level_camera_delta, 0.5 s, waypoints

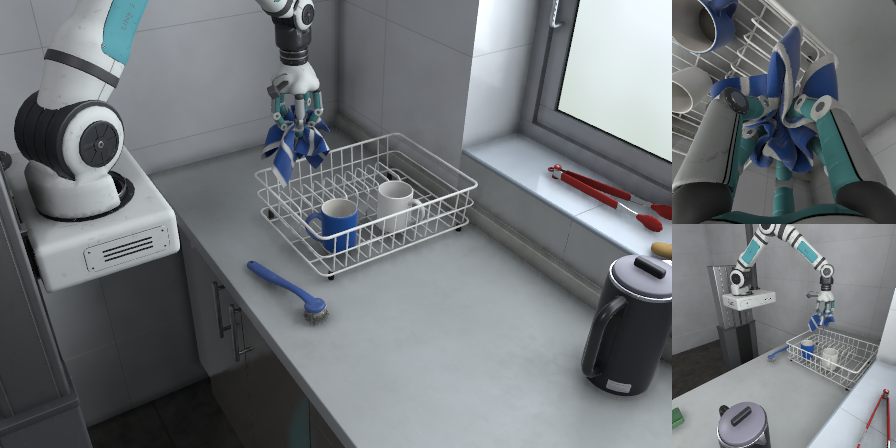R -86 636 1338, 0 100 1, -22 -1 97, 23, tips 0 -24 146, 17 -6 146, 10 14 146, -10 14 146, -16 -5 146. Camera 882, 0 56 83, 100 0 0

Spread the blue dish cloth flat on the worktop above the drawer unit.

R567500397500500500498t500501499i499501499m500500500r501499500l501500499
